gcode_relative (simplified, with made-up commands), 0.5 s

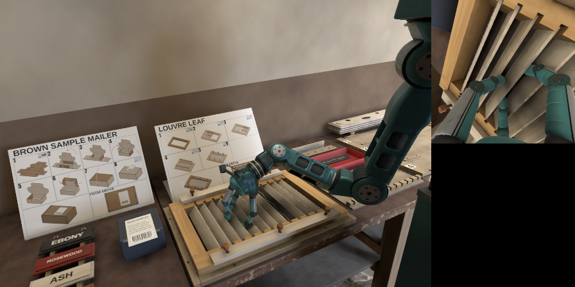R 229 442 838, -9 47 -88, 18 -86 -48, 52, tips 0 -6 154, 43 25 153, -41 24 153. Base. Camera -435 578 1369, 91 -15 -38, -19 -98 -8

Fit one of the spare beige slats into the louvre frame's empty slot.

G91 G1 X5.1 Y-23.9 Z26.1 A0.0 B0.0 C0.0 S70.7
M100 (thumb) 0.0 -1.0 0.6
M100 (index) -3.4 -2.1 1.8
M100 (middle) -3.9 1.8 -0.1
